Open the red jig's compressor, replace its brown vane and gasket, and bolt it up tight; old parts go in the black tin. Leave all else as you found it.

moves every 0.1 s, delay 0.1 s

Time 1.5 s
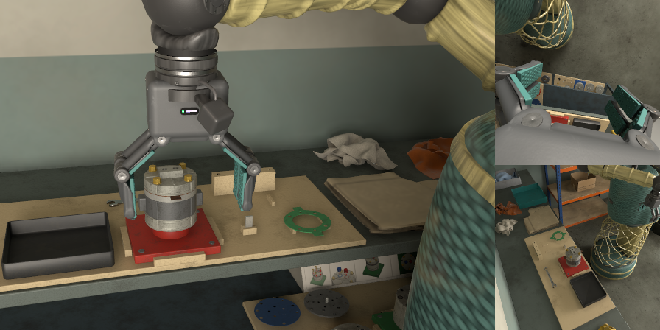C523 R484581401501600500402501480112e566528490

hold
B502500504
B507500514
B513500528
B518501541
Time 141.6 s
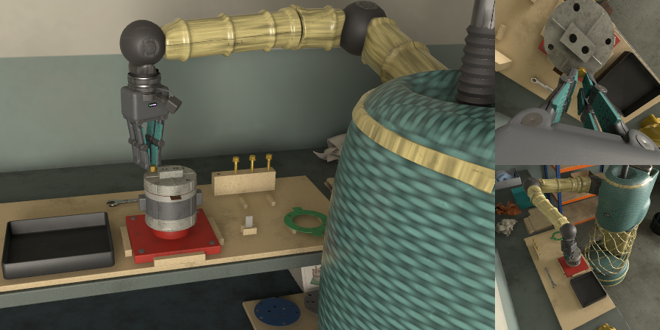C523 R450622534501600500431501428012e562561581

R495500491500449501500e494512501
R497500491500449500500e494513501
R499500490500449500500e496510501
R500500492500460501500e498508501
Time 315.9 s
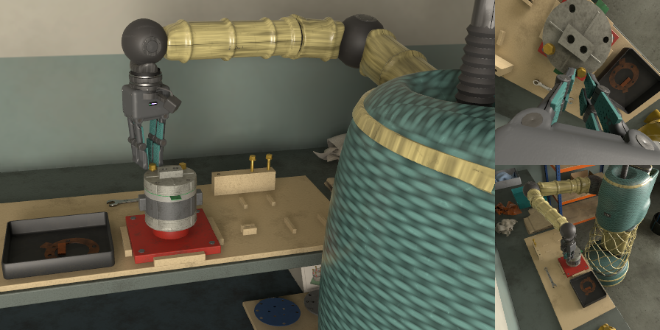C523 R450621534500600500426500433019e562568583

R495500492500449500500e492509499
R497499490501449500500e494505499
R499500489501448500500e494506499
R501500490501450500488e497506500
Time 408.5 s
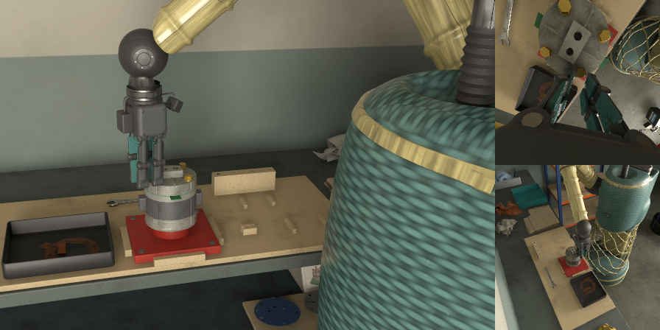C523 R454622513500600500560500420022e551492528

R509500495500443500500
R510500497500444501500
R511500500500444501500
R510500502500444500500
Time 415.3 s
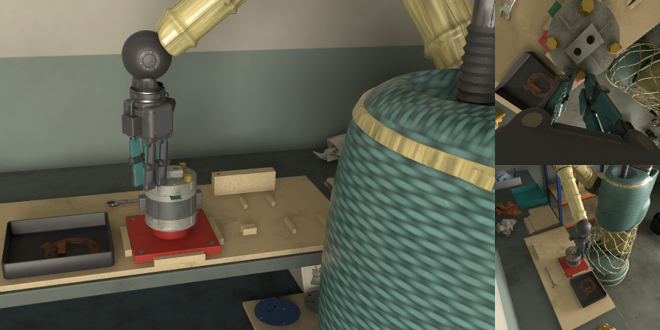C523 R456622512500600500582500443019e553495534

R510500498500442500500
R511500502500444500500
R510500503500445500500
R508500504500446500500
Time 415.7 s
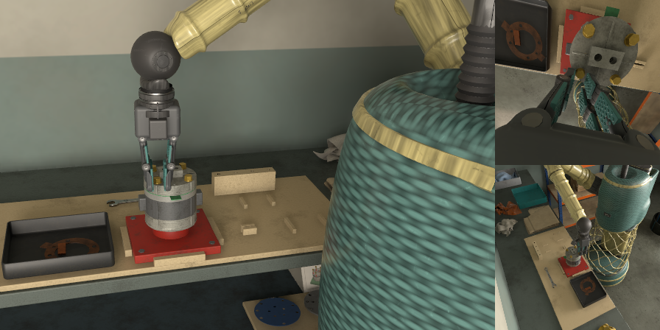C523 R460622511500600500596500528019e559507550

R505501503500468500488
R498501498500511500500
R493500495500543500500
R492499496500555499500
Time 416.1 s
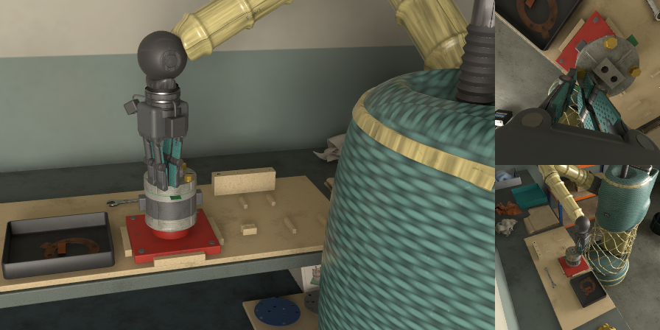C523 R461622512500600500578500562013e561512557

R491499497499557499500
R490500499500558500500
R490500502500558500500
R491500504500558499500
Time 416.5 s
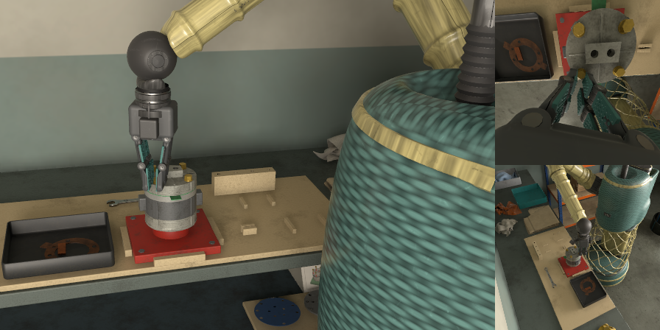C523 R457622511500600499598500483012e556501544

R492500506501558499500e484474456
R493500507501557500500e483476454
R495500507501548500500
R498500504501526500500
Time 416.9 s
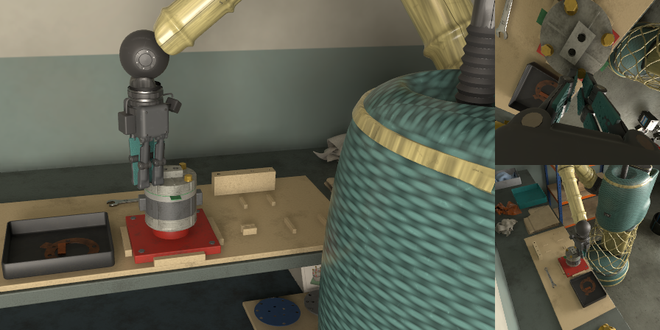C523 R454622514500600499549499413012e550492527

hold
hold
R499500500500500500510
R499500500500500500507
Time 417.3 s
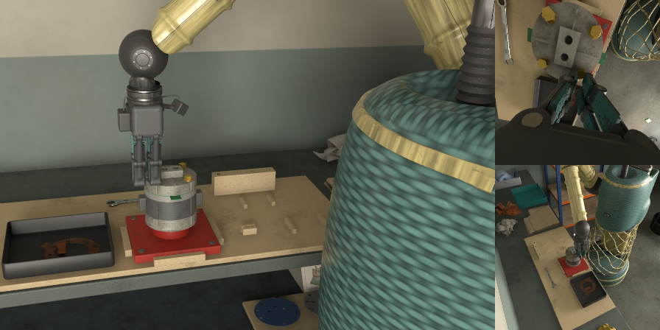C523 R453622515500600499529500404012e548489522

hold
hold
R500499500
R500494500
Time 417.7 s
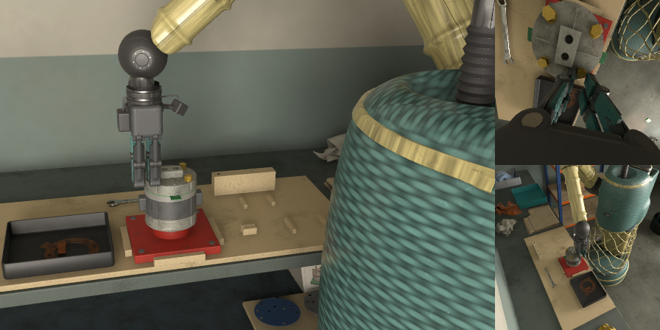C523 R453622515500600499529500404019e548489522

R500488500
R499485506501490500500
R498485514501478500500
R496491521500466500500
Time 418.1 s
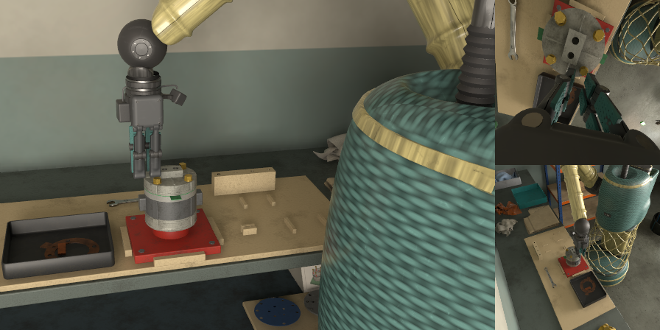C523 R453617517500600500539501408019e551488523

R495497525500457500503
R494500527500453500500
R494500528501452501500
R494500528501452501500
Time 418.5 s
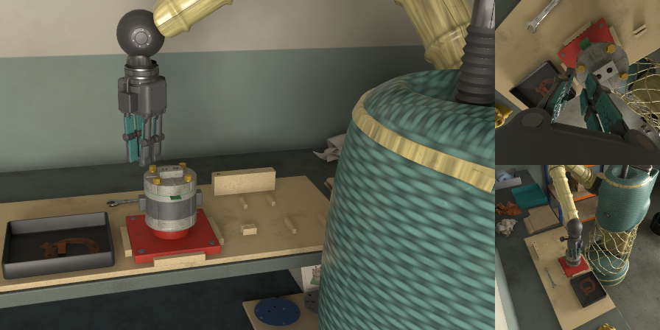C523 R450616528500600500587500451022e556499540

R494500528501452500500
R494501528501452500500
R495501528501452500500
R495502526500452500503
